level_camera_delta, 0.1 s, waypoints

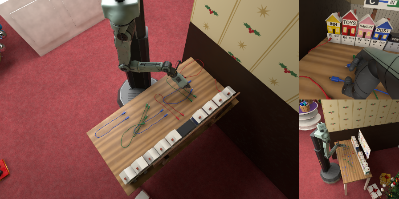R 255 1442 742, 42 87 25, 50 0 -87, 10, tips 22 36 129, 24 77 131, 8 53 90, -13 48 80. Base. Camera 1485, -4 92 38, 100 4 0

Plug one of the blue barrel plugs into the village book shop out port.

R526522518499498501501t500500500i500500500m500500500r500500500 B501500500
